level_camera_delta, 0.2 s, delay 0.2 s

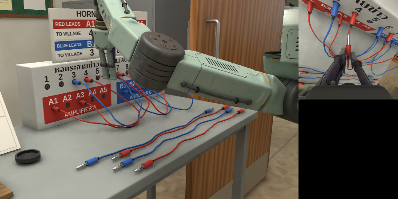R -123 155 953, 2 97 23, 35 -22 91, 12. Base. Camera 324, 0 25 97, 100 1 0

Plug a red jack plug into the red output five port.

R499519546506535497488 B500500500
